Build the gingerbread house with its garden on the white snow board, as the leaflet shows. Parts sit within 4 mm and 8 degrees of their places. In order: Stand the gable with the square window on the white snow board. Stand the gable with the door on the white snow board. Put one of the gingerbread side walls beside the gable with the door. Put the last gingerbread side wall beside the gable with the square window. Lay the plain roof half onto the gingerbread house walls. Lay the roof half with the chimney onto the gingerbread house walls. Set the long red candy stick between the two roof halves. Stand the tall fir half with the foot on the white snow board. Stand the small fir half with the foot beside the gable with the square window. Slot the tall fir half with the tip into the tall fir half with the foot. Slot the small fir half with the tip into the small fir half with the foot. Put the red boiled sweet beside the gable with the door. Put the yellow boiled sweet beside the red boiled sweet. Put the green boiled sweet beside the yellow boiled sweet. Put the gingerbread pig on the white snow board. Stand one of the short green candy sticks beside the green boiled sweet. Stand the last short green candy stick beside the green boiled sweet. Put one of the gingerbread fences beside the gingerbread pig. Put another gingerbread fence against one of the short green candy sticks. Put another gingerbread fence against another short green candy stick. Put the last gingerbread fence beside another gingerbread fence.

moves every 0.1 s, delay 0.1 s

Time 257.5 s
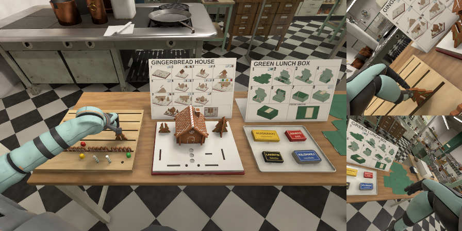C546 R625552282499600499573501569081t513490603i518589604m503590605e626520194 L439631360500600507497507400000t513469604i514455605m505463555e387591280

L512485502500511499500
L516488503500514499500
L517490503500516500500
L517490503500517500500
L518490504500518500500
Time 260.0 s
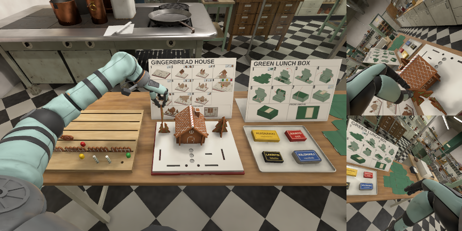C546 R625552282499600499573501569081t513490603i518589604m503590605e625520194 L487610371507600500400507499000t513469604i514455605m505463555e415580317

L500509499501501500500
L498505499
hold
hold
hold
L500500499
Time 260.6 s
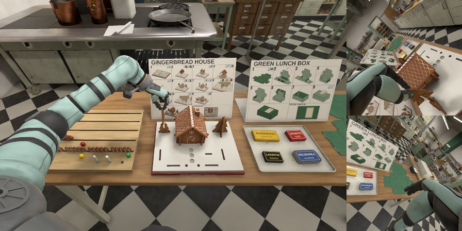C546 R625552282499600499573501569081t513490603i518589604m503590605e625520194 L487612371507600501400507500000t513469604i514455605m505463555e416581317

L500502499500499500500
L500504498500498500500
L499504498500498501500
L499504498
L500504499500499500500
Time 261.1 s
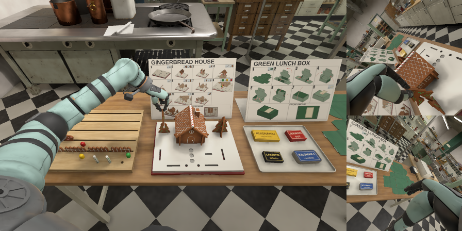C546 R625552282499600499573501569081t513490603i518589604m503590605e625520194 L487615370506600501400506497000t513469604i514455605m505463555e416582316

L500504499
L499504499
L499504499
L499504499
L499504499
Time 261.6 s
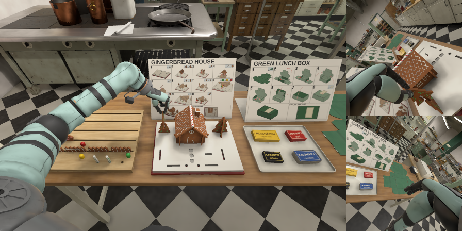C546 R625552282499600499573501569081t513490603i518589604m503590605e625520194 L487618370506600501400506497000t513469604i514455605m505463555e416584316

L500504499
L500504499
L499504499
L499504499
L500504499
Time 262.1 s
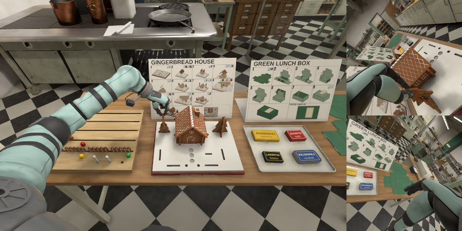C546 R625552282499600499573501569081t513490603i518589604m503590605e625520194 L487621370506600501400506497000t513469604i514455605m505463555e416585315

L500505499
L500505499
L499504499
L499503499
L500503499
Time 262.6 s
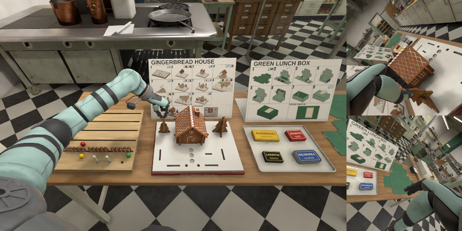C546 R625552282499600499573501569081t513490603i518589604m503590605e625520194 L487624370506600501400506497000t513469604i514455605m505463555e417587315

L500504499
L499504499
L499504499
L500504499
L500505499
